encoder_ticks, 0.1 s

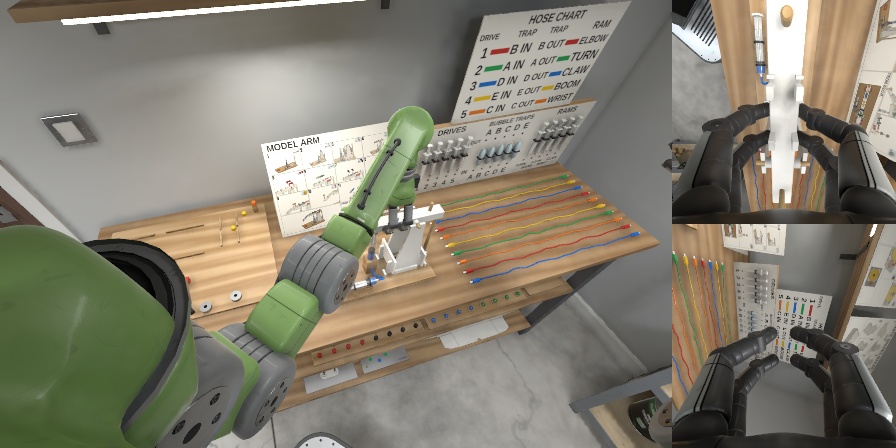R joints 26 40 33 68 101 -115 -6, 701 -250 501, 67 66 -34, 15 33 93, 13, tips 19 -15 147, 18 15 146, -18 15 146, -18 -15 147. L joints -4 20 64 32 66 -156 -64, 601 159 223, 0 1 -100, 71 71 1, 23, tips 18 19 145, 18 -20 145, -18 -20 146, -18 19 145. Torso joints 782. Base. Head 29 49. Camera 104 37 776, 58 32 -75, 48 -88 0
2343,2505,2423,2822,3197,737,1979,13,19,-15,147,18,15,146,-18,15,146,-18,-15,147,1997,2273,2773,2414,2799,276,1318,23,18,19,145,18,-20,145,-18,-20,146,-18,19,145,782,0,0,2048,2375,2601

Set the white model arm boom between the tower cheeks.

2344,2503,2424,2823,3199,736,1981,13,19,-14,146,18,15,147,-18,14,147,-18,-14,147,2004,2280,2762,2414,2801,282,1309,8,18,-12,129,18,25,117,-18,25,116,-18,-26,116,782,0,0,2048,2376,2601
